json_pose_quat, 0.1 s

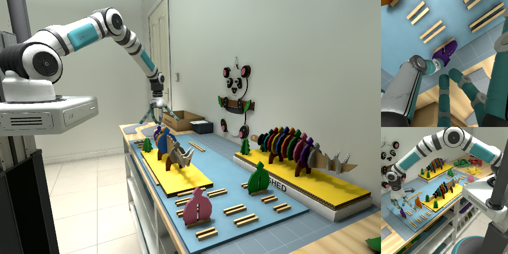R 396 560 125, 0 0 -100, -29 96 0, 14, tips 0 -15 147, 112 -36 130, 9 12 146, -9 12 147, -110 -36 132. Base. Camera 434 -670 371, 12 97 -22, 99 -13 -1
{"arm": {"position": [0.396, 0.560, 0.125], "rotation": [0.001, 0.144, -0.990, 0.001], "gripper": 0.014, "thumb": [0.000, -0.015, 0.147], "index": [0.112, -0.036, 0.130], "middle": [0.009, 0.012, 0.146], "ring": [-0.009, 0.012, 0.147], "little": [-0.110, -0.036, 0.132]}, "base": [0.000, 0.000, 0.000]}

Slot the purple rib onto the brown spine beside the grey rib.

{"arm": {"position": [0.397, 0.560, 0.123], "index": [0.114, -0.037, 0.127], "little": [-0.114, -0.037, 0.128]}}
